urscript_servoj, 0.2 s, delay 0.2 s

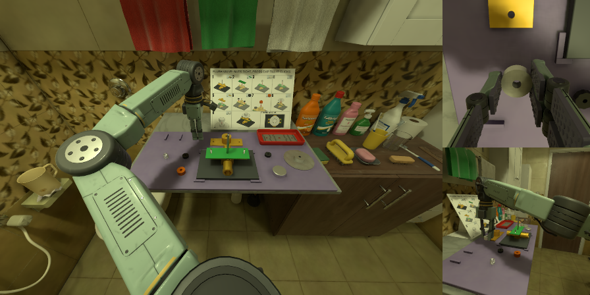R joints -58 106 79 82 76 103 60, 765 145 68, 0 0 -100, -100 -6 0, 30. Torso joints 606. Base. Camera 240 6 440, 76 6 -65, 7 -100 0
servoj([-1.0110, 1.8453, 1.3723, 1.4257, 1.3201, 1.7965, 1.0391])
rq_move(192)
set_torso([0.606])
set_base([0.000, 0.000, 0.0000])

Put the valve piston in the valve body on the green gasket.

servoj([-0.9659, 1.9812, 1.2853, 1.3013, 1.2265, 1.9314, 1.0513])
rq_move(223)
set_base([0.000, 0.000, 0.0001])
